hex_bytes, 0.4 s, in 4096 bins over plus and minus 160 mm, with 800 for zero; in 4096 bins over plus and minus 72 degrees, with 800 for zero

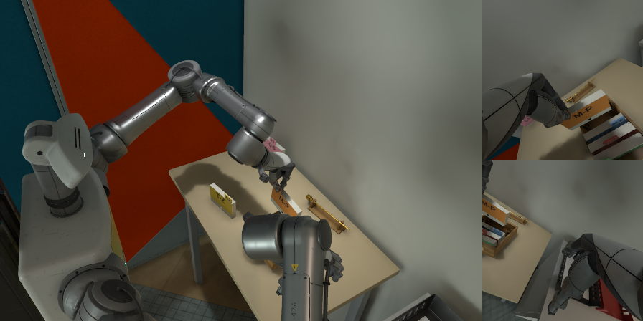R 143 706 468, 0 100 0, 92 0 39, 104, tips 9 -10 133, 25 112 135, 7 113 135, -11 113 131. L 124 768 823, 5 99 9, -85 9 -52, 0, tips 17 -43 134, 18 -55 136, 7 -48 68, -11 -46 60. Base. Camera 995, 0 63 78, 100 -1 0

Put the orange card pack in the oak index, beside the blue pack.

8067FE7FE8008008000008008008008008008008008008008008008008567F97FD7FE7F77FEFFF800800800800800800800800800800800800800800800
